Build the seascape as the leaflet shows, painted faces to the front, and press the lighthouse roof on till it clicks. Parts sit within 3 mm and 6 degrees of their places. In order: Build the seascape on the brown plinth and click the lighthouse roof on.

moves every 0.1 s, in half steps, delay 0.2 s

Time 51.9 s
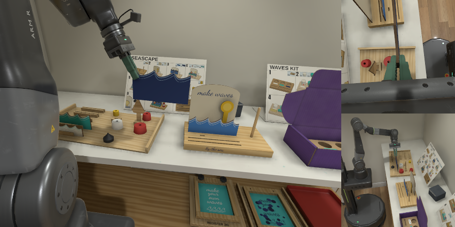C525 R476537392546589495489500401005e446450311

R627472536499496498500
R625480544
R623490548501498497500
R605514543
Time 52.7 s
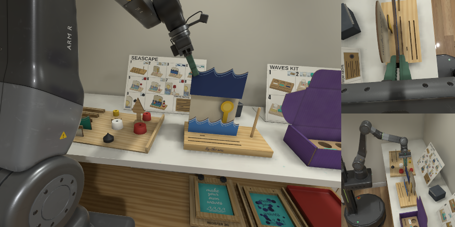C525 R525537405546588495491500400005e458454329

R498622501
R497598499
R499568498
R499534498
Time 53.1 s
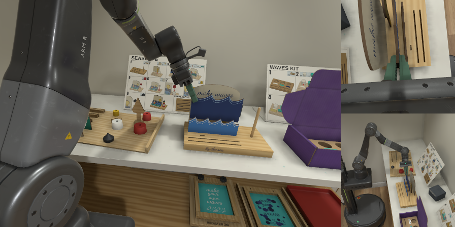C525 R526563406547588495491500400005e462459340

hold
hold
hold
R499498498
hold
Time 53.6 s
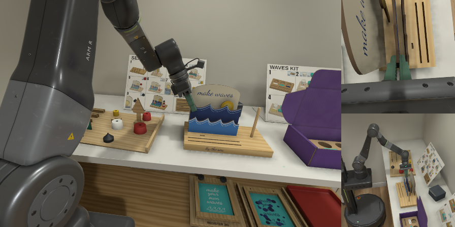C525 R526569406547588496491500400005e464462344

R496498498
hold
hold
hold
R499504498
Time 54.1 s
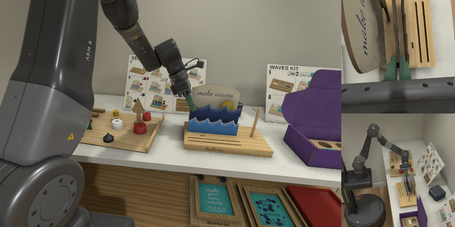C525 R525569406547588496491500400005e464462344

R499512498
R499512498
R499508498
R499506496
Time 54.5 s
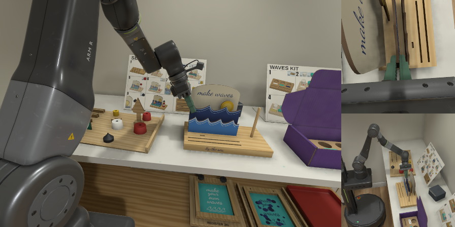C525 R525571406547588496491500400005e464462345

R499506496
hold
R499500498
hold
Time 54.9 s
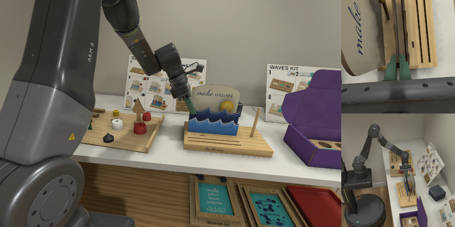C525 R525573406547588496491500400005e464463346

hold
R499504498
R499512498
R499514498
R499510498
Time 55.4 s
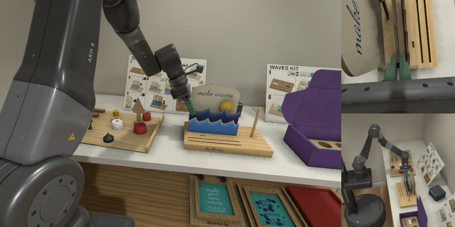C525 R525574406547588496491500400005e465463346

R499506498
R499504498502500499510
R499500498502500499508
R499498498
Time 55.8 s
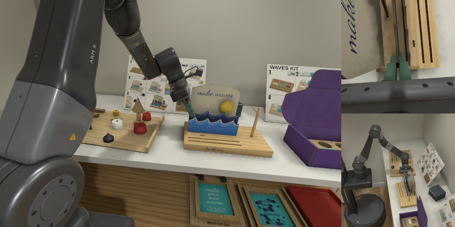C525 R525576406547588496491500400005e465464348

hold
hold
hold
hold
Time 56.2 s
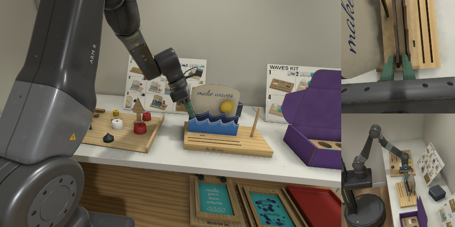C525 R525576406547588496491500400013e465464348

hold
R486474497
R470446498
R451422499
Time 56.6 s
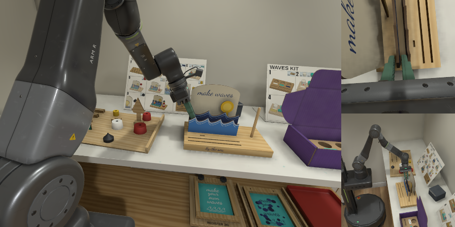C525 R525576406547588496491500400013e465464348

R433416501499500503500
R408434496500500507500
R387462489499502510513
R376488484500502514500
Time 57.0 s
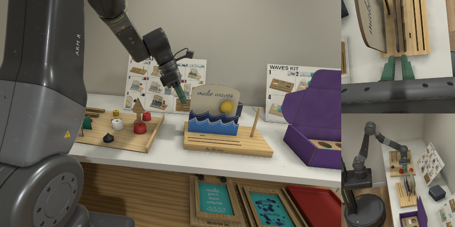C525 R513560406546589497491501400013e458458339

R372508481501504516500
R371516480502504518500
R370518481501504519500
R370518481500504522500
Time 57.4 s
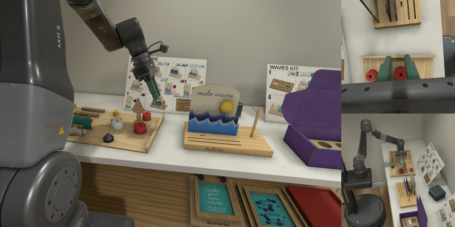C525 R486558403537593497489501401026e450455330

R371518482500504522500
R372518481503504522500
R370518481503504522500
R370516481502502521500
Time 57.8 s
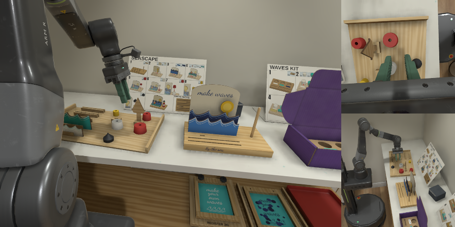C525 R458562400523597497487500401026e443453326

R371516482502502521500
R372518481502504518500
R375522482501504516500
R384536484502502513500
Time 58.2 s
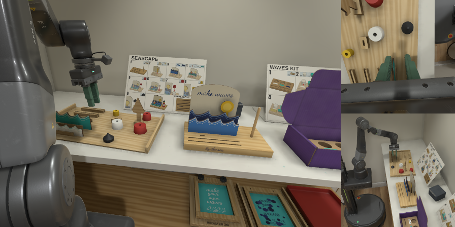C525 R426566396508600499484500401026e436453323

R402552486502502511500
R438558490500502507500
R473552496
R494532499
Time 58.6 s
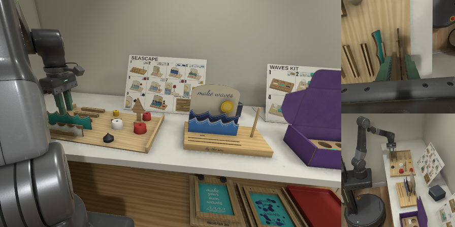C525 R406574394502600500483500401026e429455326

hold
R501500497501500502500
R501500497
hold
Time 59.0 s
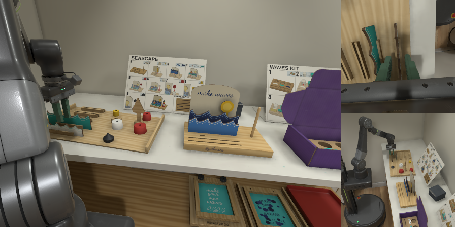C525 R404580394501600500483500402026e426457330

hold
hold
R504500499
hold
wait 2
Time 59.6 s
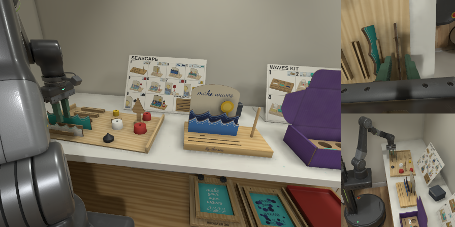C525 R404580394500600500483500402026e426457330

R502522499
R502544499
R500550500
R500542500
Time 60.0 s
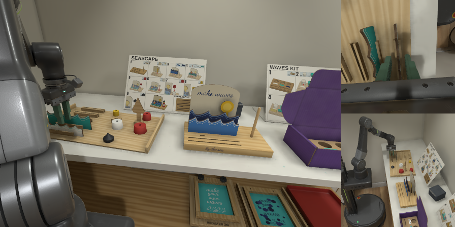C525 R405583394500600500483500402026e425458332

R502524499
hold
hold
R502498499500500500474
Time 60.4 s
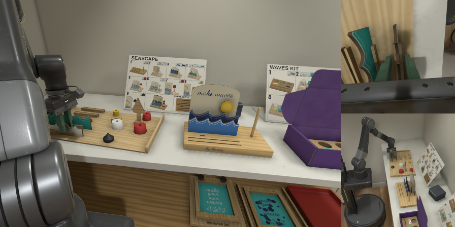C525 R404591394500600500483500402026e421461337

hold
hold
hold
hold
hold
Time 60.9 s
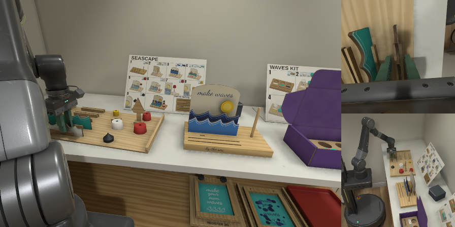C525 R404591394500600500483500402009e421461337

hold
hold
R502468499
R506436498
R522418497
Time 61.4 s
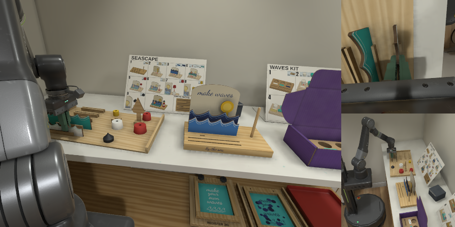C525 R404590394501600500483500402005e422460336

R544420495
R581438492
R616462490500498500500
R630480490
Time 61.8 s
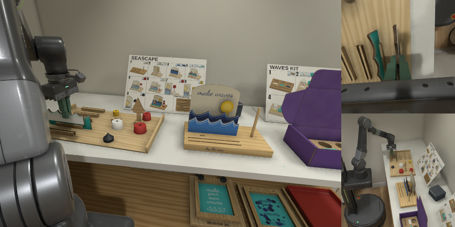C525 R409575394500600500483500402005e429455327

R634492488
R635498490499498498500
R635500490499496498500
R635498490501496497500
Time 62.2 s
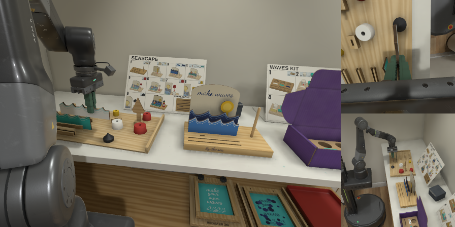C525 R436570391499600500484500401005e441452320

R635498490
R634498488501498497500
R633498491499496498500
R633498491
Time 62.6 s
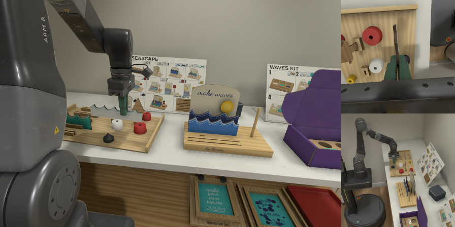C525 R465569389499600500486500401005e449451319

R635500490501498497500
R635498490501496497500
R635498490
R633500491499498498500
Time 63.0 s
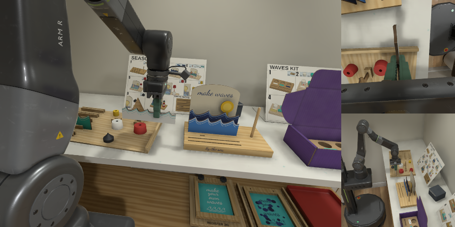C525 R494569386499600500488500401005e457453323

R633500491
R633502491501498497500
R630510490
R616530490499498498500
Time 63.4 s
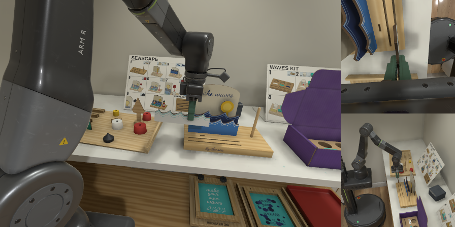C525 R523568384499600500490500401005e470457330

R595550492
R555560497
R521556498
R502534499
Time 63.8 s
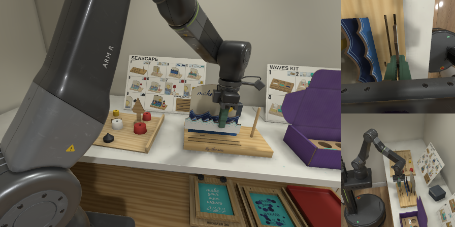C525 R550576381499600500491500400005e488466338

hold
hold
hold
hold
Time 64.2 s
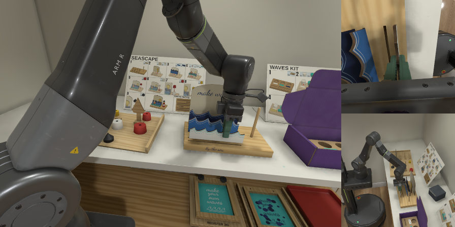C525 R551582381500600500491500400005e490467340

hold
R494498499
hold
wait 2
R499506498
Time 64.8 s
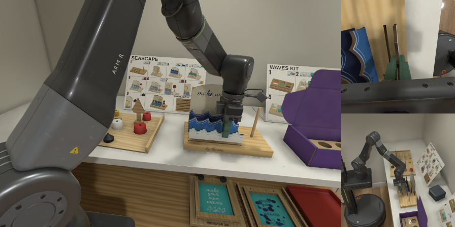C525 R551582381500600500491500400005e490467340

R499512498
R499512498
R497508499
R496506498
R496506498
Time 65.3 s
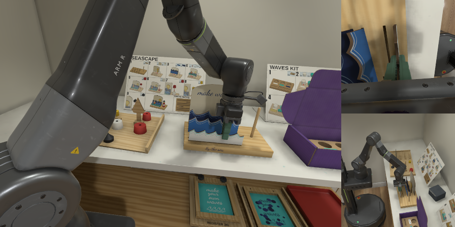C525 R551585381500600500491500400005e491468341

R499504498
hold
hold
hold
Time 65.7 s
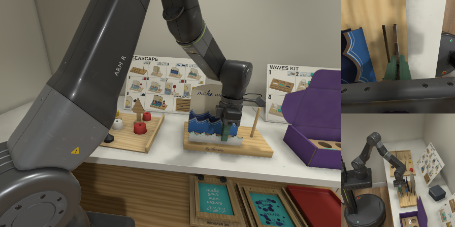C525 R551586381500600500491500400005e491469341

R497504499
R497510499
R499514498
R499512498
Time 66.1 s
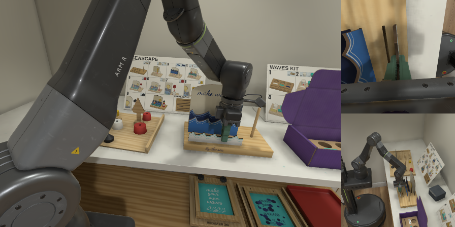C525 R551587381500600500491500400005e491469342

R499506498
R497502499502500499510
R497500499502500499508
hold
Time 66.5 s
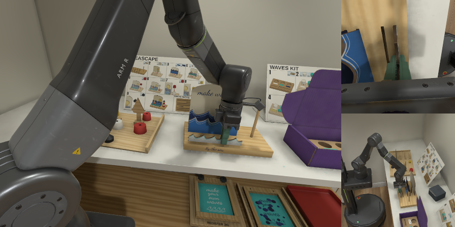C525 R551590381500600500491500400005e492470343

hold
hold
hold
R498498497
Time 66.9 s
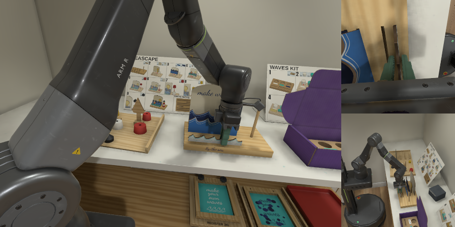C525 R551590382501600500491500400013e492470343

hold
hold
hold
R499468498
R497436499
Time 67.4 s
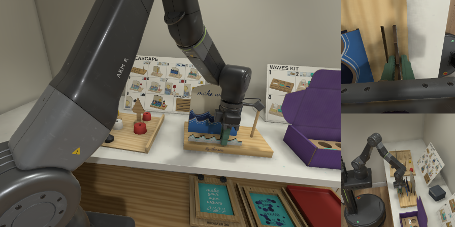C525 R551590381501600500491500400013e492470342

R486414500
R471410503
R435424510
R397448515498500501513
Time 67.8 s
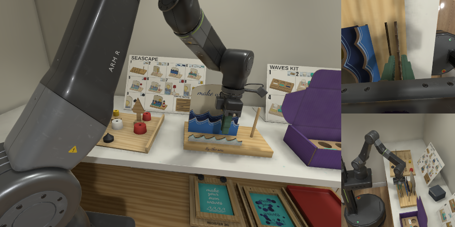C525 R548573382501600500491501400013e485463336

R375472518498502501500
R372488520
R369494520501502502500
R367496521501502502500
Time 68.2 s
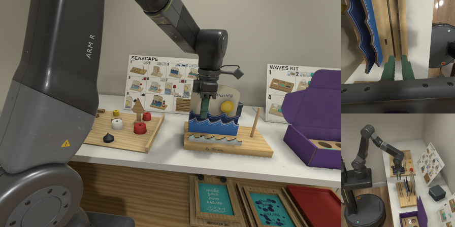C525 R527566386501600500490500400022e473458331

R367498521500502500500
R367498521500504500500
R367496521501504502500
R369496520
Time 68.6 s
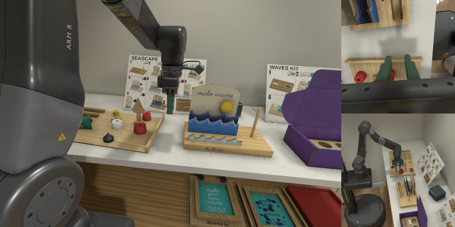C525 R498565391501600500489500401026e460454326

R370498521501502502500
R368498522499504503500
R368498522
R368498522501502502500
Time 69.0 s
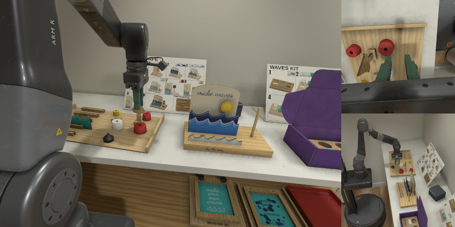C525 R470565396501600500486500401026e451452323

R368496522501502502500
R368496522501502502500
R368500522501502502500
R370504521499502503500
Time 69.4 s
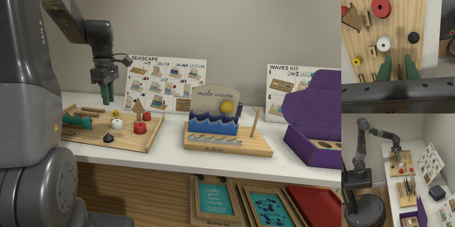C525 R438564402501600500484500401026e440453325

R376518520499502503500
R388534519
R425548514501502502500
R464550507
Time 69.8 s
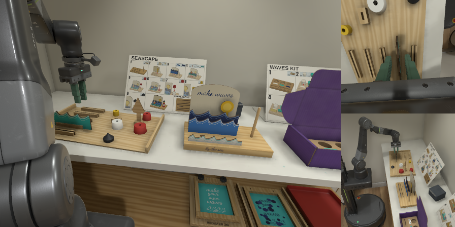C525 R411568406501600500483500401026e430457332

R489532502
hold
hold
hold
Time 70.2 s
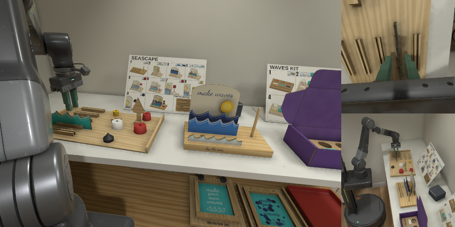C525 R406575408501600500482500402026e426460337

hold
hold
R504498499
hold
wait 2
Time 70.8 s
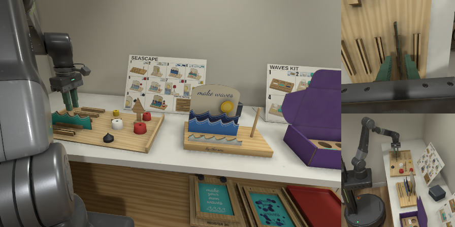C525 R406575408500600500482500402026e426460337

R501528497
R501558497
R502566499
R502554499
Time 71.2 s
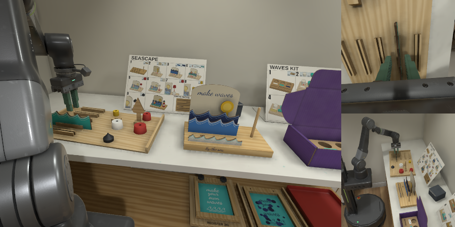C525 R406577408500600500482500402026e425460338

R502532499
hold
hold
R501496497500500500474
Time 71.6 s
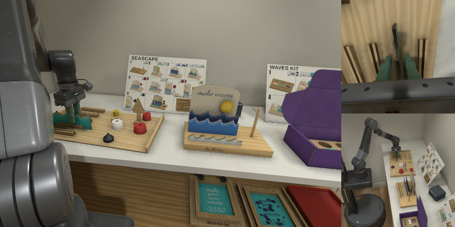C525 R406589408500600500482500402026e422464344

R501498497
hold
hold
hold
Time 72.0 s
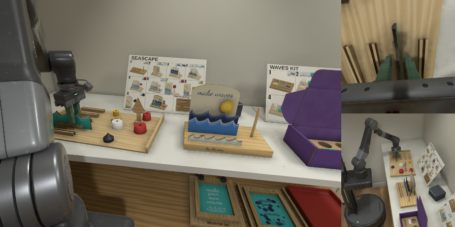C525 R406589408500600500482500402011e422464344

hold
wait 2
R502468499
R506434498
R524416493
